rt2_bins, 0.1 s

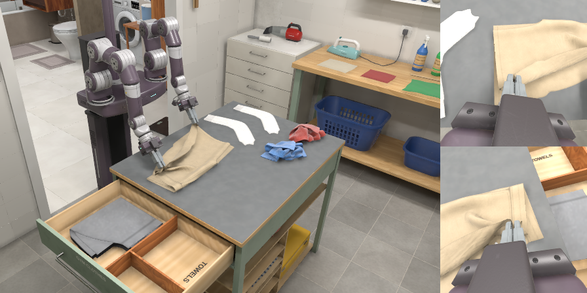R 486 -222 900, 68 -5 -73, -8 -100 0, 6. L 384 135 945, 59 -10 -80, -16 -99 0, 5. Base. Camera 1545 -1256 1911, -49 69 -52, 80 60 4

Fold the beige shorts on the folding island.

0 127 128 126 128 126 128 235 123 128 121 128 128 128 236 128 128 128
